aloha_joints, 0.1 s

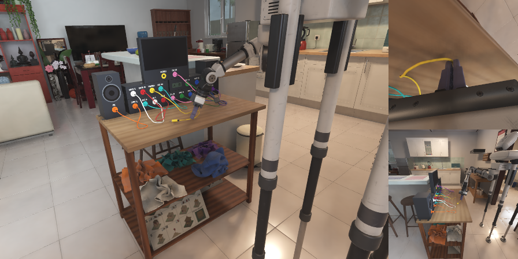R joints 57 102 -115 129 73 -41 26, 657 80 829, 25 32 -91, -79 62 0, 3. Torso joints 658. Base. Camera -242 671 1209, 77 -51 -39, -57 -82 -5
[0.994, 1.783, -2.006, 2.244, 1.266, -0.711, 0.449, 0.03, 0.658, 0.000, 0.000, 0.000]

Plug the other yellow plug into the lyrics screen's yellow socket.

[0.994, 1.782, -2.005, 2.246, 1.262, -0.713, 0.456, 0.24, 0.658, 0.000, 0.000, 0.000]
